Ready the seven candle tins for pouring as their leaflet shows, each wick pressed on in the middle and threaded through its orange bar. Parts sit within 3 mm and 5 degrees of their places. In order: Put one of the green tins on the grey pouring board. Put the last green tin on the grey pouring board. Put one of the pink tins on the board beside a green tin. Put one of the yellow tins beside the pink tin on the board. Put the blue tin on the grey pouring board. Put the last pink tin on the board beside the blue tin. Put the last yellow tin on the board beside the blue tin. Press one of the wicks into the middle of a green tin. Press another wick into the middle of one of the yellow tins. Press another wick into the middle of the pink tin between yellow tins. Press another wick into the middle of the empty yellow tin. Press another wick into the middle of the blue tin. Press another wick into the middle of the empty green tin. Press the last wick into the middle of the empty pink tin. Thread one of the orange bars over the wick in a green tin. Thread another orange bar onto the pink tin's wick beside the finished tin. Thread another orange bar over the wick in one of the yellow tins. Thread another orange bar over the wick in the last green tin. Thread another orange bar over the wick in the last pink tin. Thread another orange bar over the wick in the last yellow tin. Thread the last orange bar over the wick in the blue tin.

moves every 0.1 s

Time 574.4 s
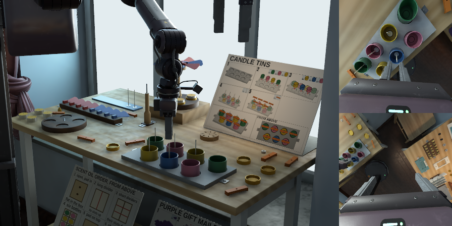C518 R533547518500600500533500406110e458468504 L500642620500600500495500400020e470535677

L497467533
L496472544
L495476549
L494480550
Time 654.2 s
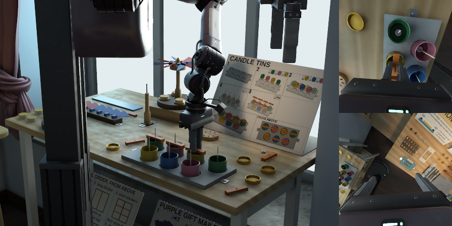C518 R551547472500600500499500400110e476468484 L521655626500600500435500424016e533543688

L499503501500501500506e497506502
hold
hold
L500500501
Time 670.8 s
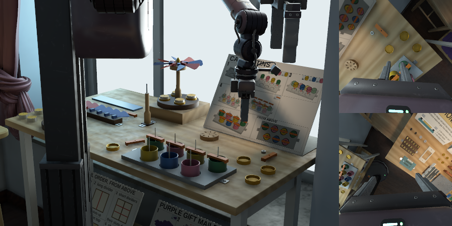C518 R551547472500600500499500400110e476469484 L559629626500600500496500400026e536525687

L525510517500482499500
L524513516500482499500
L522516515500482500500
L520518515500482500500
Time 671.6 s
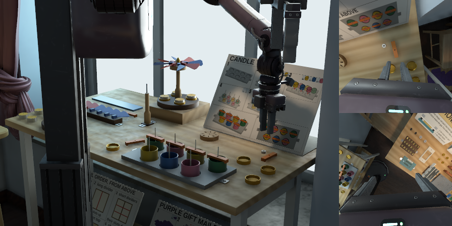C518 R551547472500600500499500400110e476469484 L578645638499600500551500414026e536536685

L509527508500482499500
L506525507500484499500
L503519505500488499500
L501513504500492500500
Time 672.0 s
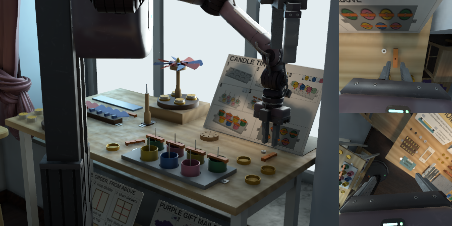C518 R551547472500600500499500400110e475469484 L581656641500600500570500428026e536543682

L500507503
hold
L498499501500500499500
hold
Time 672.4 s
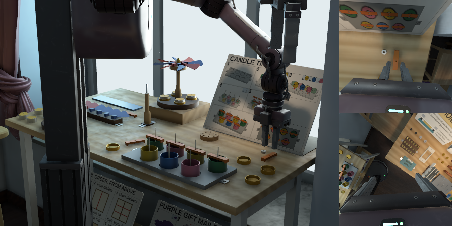C518 R551547472500600500499500400110e475469484 L582658642500600500572500431026e536545682

hold
L500510500e503504490
L499520500
L499520499
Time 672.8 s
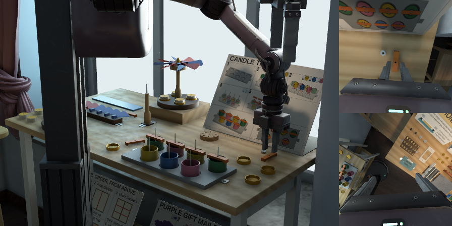C518 R551547472500600500499500400110e476468484 L582662642500600500572500431026e536546679

L499515500500499500500
L499508501
hold
hold
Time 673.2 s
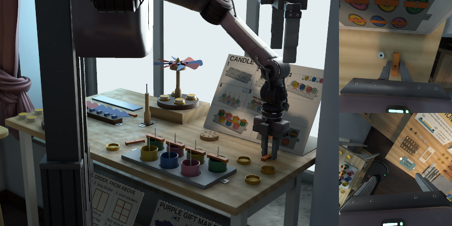C518 R551547472500600500499500400110e475469484 L582667641500600500573500431026e536549677

L499499501500500500486
hold
hold
L499499501
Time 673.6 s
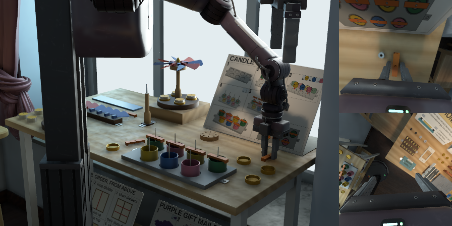C518 R551547472500600500499500400110e476469484 L582667641500600500573500431026e536549677

hold
hold
hold
hold
L499489500500499500500
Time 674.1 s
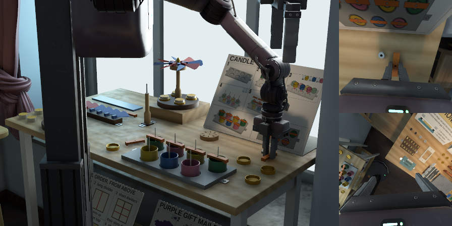C518 R551547472500600500499500400110e476469484 L582667642500600500573500431016e536549677

L499477500500497500500
L497465496500492500500
L494457490500489500500
L491458481500488500500
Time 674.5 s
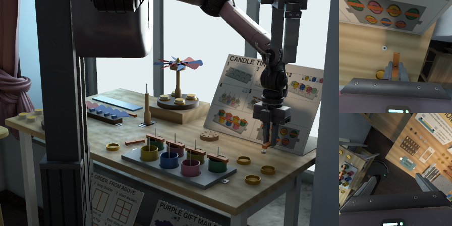C518 R551547472500600500499500400110e476469484 L581652639500600500580500439016e536543683

L487464470500487500500
L484474460500487501500e508494487
L482483455500487501500e511499478
L481489453500487500500e511504473
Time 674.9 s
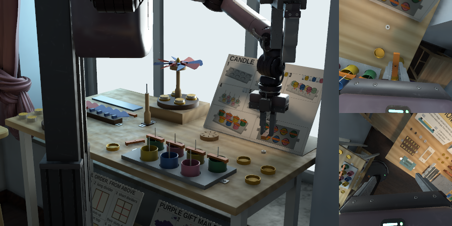C518 R551547472500600500499500400110e476469484 L575640622500600500590500457016e539540679

L481493452500487500500
L480496452500487500500
L480497453500487500500
L481498453499487500500e509500461
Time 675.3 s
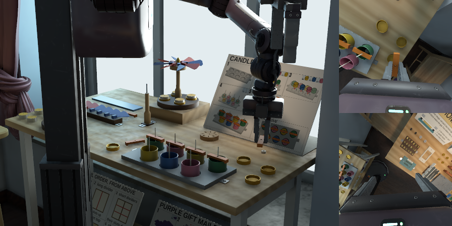C518 R551547472500600500499500400110e476468484 L567638600500600501597500476016e542544665

L481499452499487500500e507499459
L481499452500487500500e504499456
L480499453500487500500e502497453
L482499456500488500500
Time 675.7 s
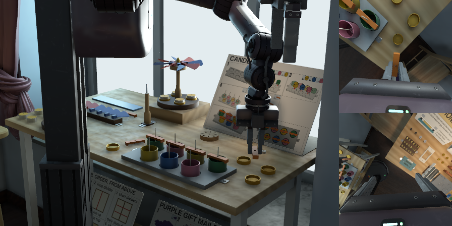C518 R551547472500600500499500400110e476468484 L560638581500600500600500493016e545542646

L483499460500489500500
L487499470499492500500
L491499481499495499500
L495499492
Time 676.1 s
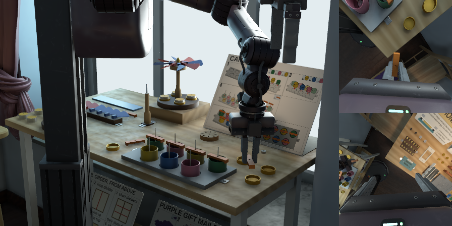C518 R551547472500600500499500400110e476468484 L553638564500600500600500509016e543545633

L498499499500499500500
L499499501
hold
B500500501
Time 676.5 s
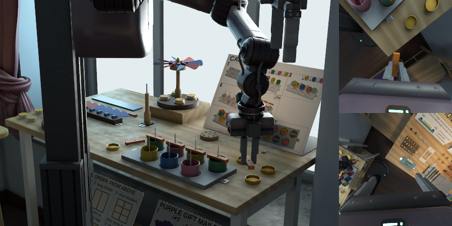C518 R551547472500600500499500400110e476468484 L553638563500600500600500510016e542545632

B497500507
B490499520
B484499535
B478498547
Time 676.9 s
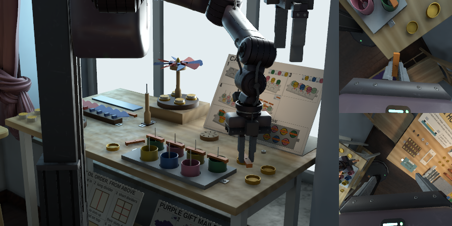C518 R554548476500600500503500400110e478468485 L552638567500600500599500514016e536545637

B473497557
B470497565
B468497570
B468496571
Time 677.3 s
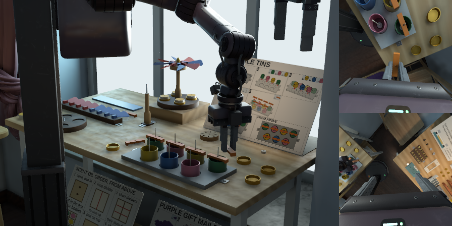C518 R561547498500600500524500403110e485468490 L540638587500600500594500534016e513545651

B469496569
B471497564
B474498557
B479498547
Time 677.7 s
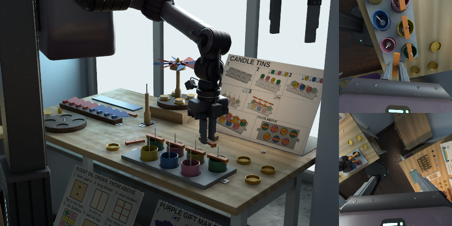C518 R565547519500600500543500410110e492468497 L526638602500600500585500552016e487545659

B484498534
B490499520
hold
hold
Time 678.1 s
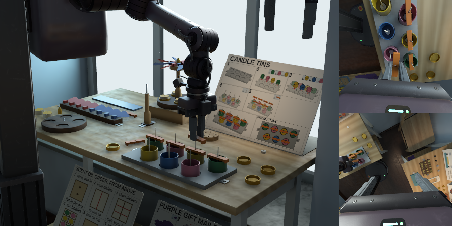C518 R565547527500600500549500413110e494468500 L521638607500600500581500558016e477545660

hold
hold
hold
hold
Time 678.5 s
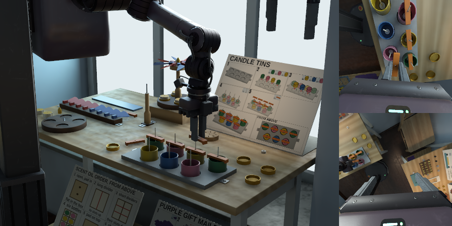C518 R565547527500600500549500413110e494468499 L521638607500600500581500558016e477545661

hold
hold
hold
hold
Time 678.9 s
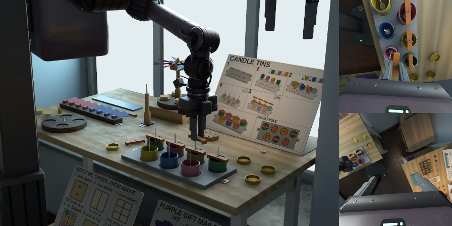C518 R565547527500600500549500413110e494468499 L521638607500600500581500558016e477545661

L498498499500498500500
L498498497500495500500
L498501497500493500500
L499504498500492500500
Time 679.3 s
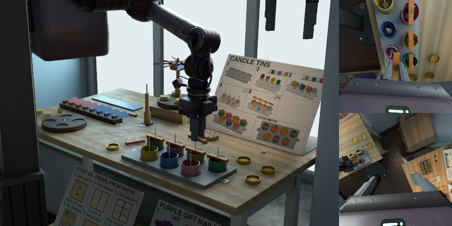C518 R565547527500600500549500413110e494468499 L521638606500600500577500563016e478546660

L499507499500491499500
L499509500500489499500
L498509501500490500500
L498505500499493500500
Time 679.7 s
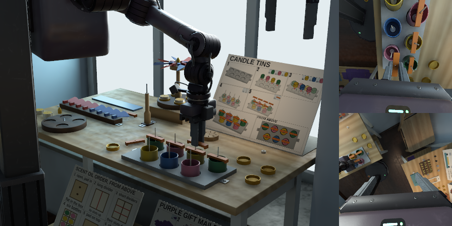C518 R565547527500600500549500413110e494468499 L521642605500600500567500574016e477549659

L498502500
hold
hold
hold
